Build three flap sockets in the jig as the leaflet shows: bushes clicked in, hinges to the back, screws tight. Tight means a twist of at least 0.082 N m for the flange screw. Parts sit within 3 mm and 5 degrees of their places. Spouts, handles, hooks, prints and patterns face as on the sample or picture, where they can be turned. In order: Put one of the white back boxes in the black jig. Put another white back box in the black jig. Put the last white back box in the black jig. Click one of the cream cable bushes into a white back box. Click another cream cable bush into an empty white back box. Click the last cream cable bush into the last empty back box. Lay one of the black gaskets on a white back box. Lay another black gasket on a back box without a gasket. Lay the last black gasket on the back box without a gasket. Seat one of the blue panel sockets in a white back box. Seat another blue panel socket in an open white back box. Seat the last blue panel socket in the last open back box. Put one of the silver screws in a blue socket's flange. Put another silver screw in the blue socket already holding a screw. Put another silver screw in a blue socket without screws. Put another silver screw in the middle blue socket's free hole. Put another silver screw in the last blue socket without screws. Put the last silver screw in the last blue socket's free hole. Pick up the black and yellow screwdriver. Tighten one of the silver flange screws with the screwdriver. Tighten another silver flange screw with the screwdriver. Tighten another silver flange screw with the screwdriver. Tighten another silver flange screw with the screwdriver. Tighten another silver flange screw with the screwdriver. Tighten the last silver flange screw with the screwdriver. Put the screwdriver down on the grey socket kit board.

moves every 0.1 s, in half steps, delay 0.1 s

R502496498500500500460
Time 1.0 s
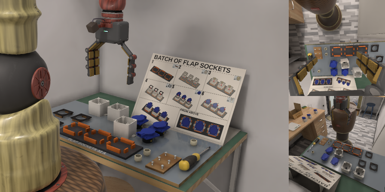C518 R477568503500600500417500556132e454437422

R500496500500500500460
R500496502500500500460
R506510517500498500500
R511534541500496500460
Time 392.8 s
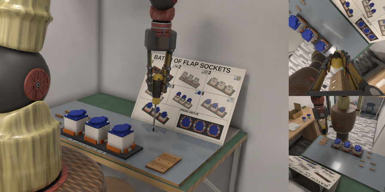C518 R516576518499600499598501522030e472449441

R558506502502482498500
R552504503502472498500
R558506502502464498500
R560510504500462500500
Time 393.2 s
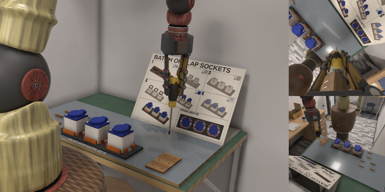C518 R528578520500600500593500536030e479453444

R562510505500460500500
R562510505500460500500
R562508503502460498500
R560508502502462498500
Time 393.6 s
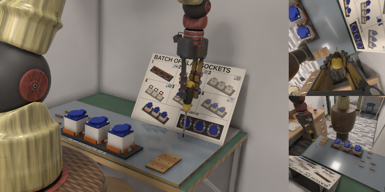C518 R541581521499600500580501560030e486458448

R558510504502462498500
R560510504500462500500
R560512506500460500500
R560514504500460500500
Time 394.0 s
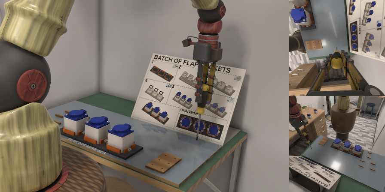C518 R553584522500600500561500580030e493464450

R554516503502464498500
R539514502502472498500
R522510499502474498500
R508506498500452500500
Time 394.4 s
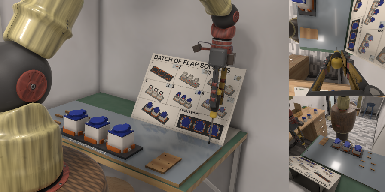C518 R563587524500600500540500592030e500470453

R502500500500424500500
R498496500500408500500
R498496500500404500500
R498496498500404500500
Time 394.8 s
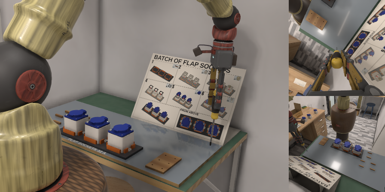C518 R564588524500600500489500599030e501471453

R498496498500404500500
R496498499500404500500
R498498498500410500500
R498504498500440500500
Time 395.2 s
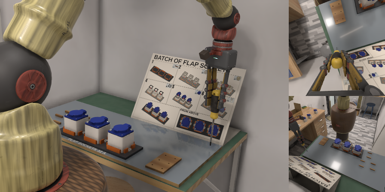C518 R564588524500600500429500571030e501471454

R498512498
R498514498
R500512498500500500507
hold
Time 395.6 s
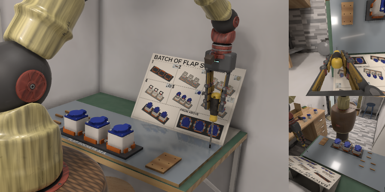C518 R564591524500600500417500556030e501472454

R497502495
R490502482
R480504465
R467510448
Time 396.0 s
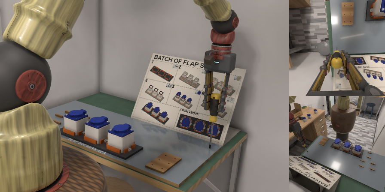C518 R563591523500600500417500556031e501472454

R458516437
R456526434
R458532435
R461538439
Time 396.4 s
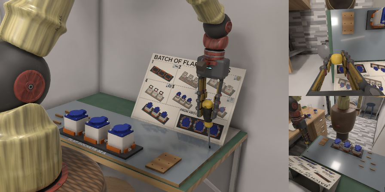C518 R555594511501600500417500556031e497466448

R463544442
R467550448
R469554451
R473556459500500500500
